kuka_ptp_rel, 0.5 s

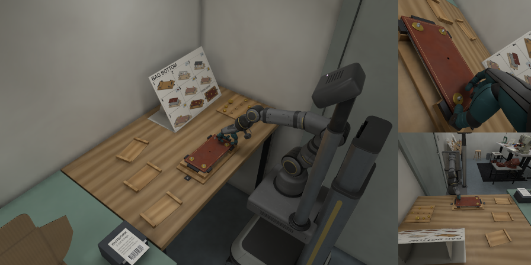R joints 8 -31 17 136 23 40 -23, 359 98 47, 0 0 -100, 95 32 0, 20, tips 14 17 91, 14 62 92, 6 37 62. Torso joints 342. Base. Camera -179 1008 1006, 46 -60 -65, -79 -62 1

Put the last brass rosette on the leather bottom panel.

PTP_REL {A1 4.62, A2 5.72, A3 -10.46, A4 -5.91, A5 -2.40, A6 2.16, A7 -6.29}
GRIP(20.6)
